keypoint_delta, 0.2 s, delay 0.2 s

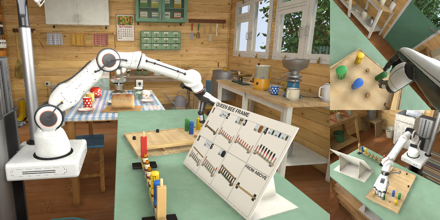R 242 411 1415, 0 100 0, 89 0 45, 21, tips 21 37 176, 22 97 178, 9 62 105, -14 57 94, -30 56 85. Base. Camera 486, 0 23 97, 100 -1 0

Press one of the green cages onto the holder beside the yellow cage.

R500500501507499504494499497t500506501i500494500m500501500r500499500l500500500 B500500500
